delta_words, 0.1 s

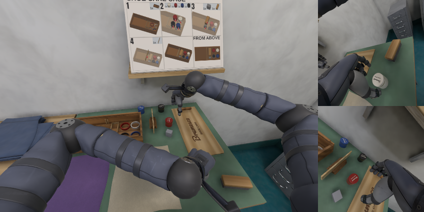R 91 381 493, 0 100 0, -20 0 98, 72, tips 15 3 124, 21 90 125, 4 90 125, -12 91 122, -27 92 108. L 151 445 197, 10 99 10, -68 14 -72, 48, tips 15 -4 124, 15 -90 125, 6 -44 75, -9 -40 66, -21 -39 59. Base. Head -11 37. Camera 1323, 0 60 80, 100 0 0

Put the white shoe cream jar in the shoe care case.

R right 0 open 1t500500500i500500500m500501500r500500500l500500500 L left 1 down 6 away 1 tipaway 0 open 1t500500500m500500500r500500500l500500500 B500500500
